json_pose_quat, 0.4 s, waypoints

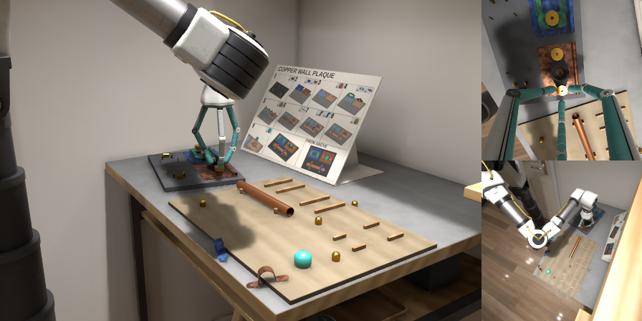R 509 -110 58, 0 0 -100, 42 -91 0, 30, tips 0 -21 199, 19 10 199, -18 10 200. Base. Camera -274 -927 406, 69 66 -29, 69 -73 -1
{"arm": {"position": [0.509, -0.110, 0.058], "rotation": [0.000, -0.977, -0.214, 0.000], "gripper": 0.030, "thumb": [0.000, -0.021, 0.199], "index": [0.019, 0.010, 0.199], "middle": [-0.018, 0.010, 0.200]}, "base": [0.000, 0.000, 0.000]}

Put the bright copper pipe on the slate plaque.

{"arm": {"position": [0.491, -0.203, 0.072], "rotation": [0.001, -0.909, -0.417, -0.001], "gripper": 0.045, "thumb": [0.000, -0.029, 0.199], "index": [0.025, 0.014, 0.199], "middle": [-0.025, 0.014, 0.200]}}
